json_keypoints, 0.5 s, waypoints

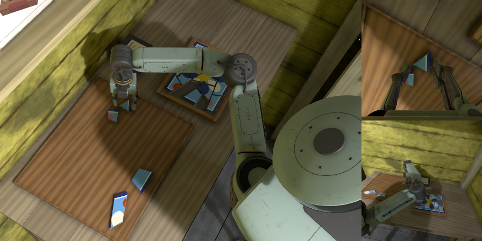R 765 21 46, 0 0 -100, -71 -70 0, 52. Base. Camera 172 477 1267, 29 -39 -87, -70 -71 9
{"arm": {"points": [765.2, 20.5, 165.6, 790.5, 46.1, 45.5, 739.1, -4.7, 45.6]}, "base": [0.0, 0.0, 0.000]}

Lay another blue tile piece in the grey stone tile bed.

{"arm": {"points": [765.3, 20.3, 153.0, 790.5, 45.8, 33.0, 739.2, -5.0, 33.1]}, "base": [0.0, -0.1, 0.000]}
